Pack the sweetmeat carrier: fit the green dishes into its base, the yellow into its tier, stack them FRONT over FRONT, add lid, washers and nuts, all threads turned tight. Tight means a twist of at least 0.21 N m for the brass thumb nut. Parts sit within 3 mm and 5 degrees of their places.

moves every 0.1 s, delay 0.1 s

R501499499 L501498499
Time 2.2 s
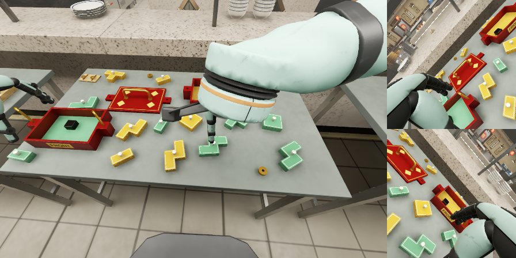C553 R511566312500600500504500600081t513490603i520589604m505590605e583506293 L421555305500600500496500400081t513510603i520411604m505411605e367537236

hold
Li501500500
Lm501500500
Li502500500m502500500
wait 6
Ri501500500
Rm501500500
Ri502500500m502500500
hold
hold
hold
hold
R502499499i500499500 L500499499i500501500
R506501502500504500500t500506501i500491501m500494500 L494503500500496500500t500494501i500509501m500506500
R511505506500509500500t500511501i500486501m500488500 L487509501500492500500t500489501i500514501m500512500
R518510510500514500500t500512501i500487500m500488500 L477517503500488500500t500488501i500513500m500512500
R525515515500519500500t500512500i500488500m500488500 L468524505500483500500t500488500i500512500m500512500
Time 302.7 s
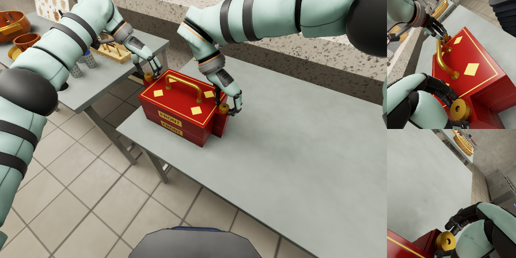C557 R524582330500600500572500431034t512516604i520563605m506562605e553512298 L462582368500600500403500524033t513484604i520438605m505437605e424547306

hold
R502492498 L501492497
R503483498t501498500i500502500m500502500 L501485497t499502500i500498500m500498500
R511474493t501494500i500505500m500506500 L501476497t499506500i500494500m500495500
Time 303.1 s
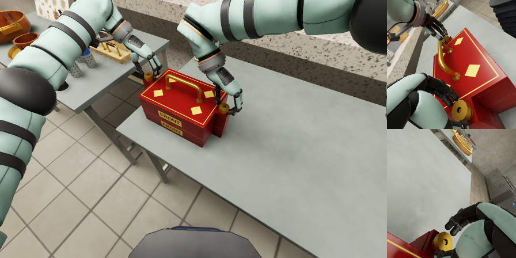C557 R524579330500600500572500430035t512516604i520563605m506563605e553510296 L462579367500600500403500524034t513484604i520438605m505437605e424546305

R521468486t500495500 L501469497m500495500
R527466482 L502471497t500504500
R529466482 L502478497
R524473485 L501487497
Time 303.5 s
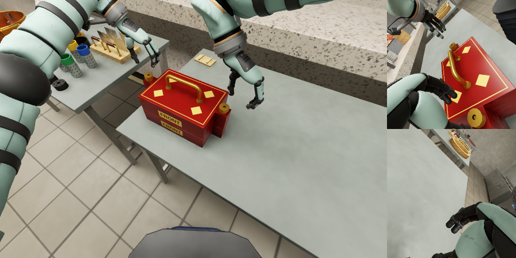C557 R532567324500600500572500430044t513511604i520567605m506568605e561501292 L462569367500600500403500524044t512489604i520432605m505432605e425541306

R516481489
R508489494
hold
hold
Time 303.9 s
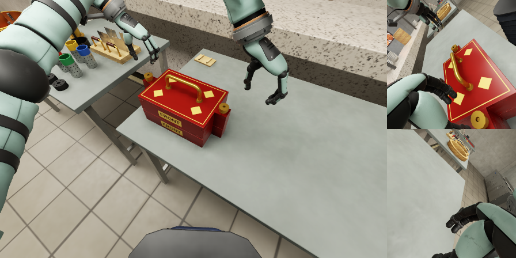C557 R538560321500600500572500430044t513511604i520567605m506568605e568494287 L462567367500600500403500524045t513489605i520432605m505432605e426539306

hold
hold
hold
hold
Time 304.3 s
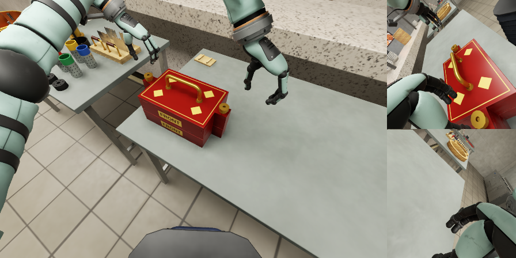C557 R538560321500600500572500430044t513511604i520567605m506568605e568494287 L462567367500600500403500524045t513489605i520432605m505432605e426539306

R501499499
hold
hold
hold
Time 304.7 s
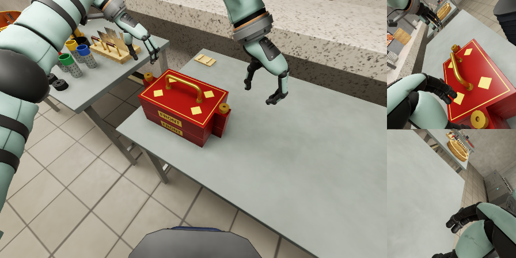C557 R538560321500600500572500430044t513511604i520567605m506568605e568494287 L462567367500600500403500524045t513489605i520432605m505432605e426539306

done
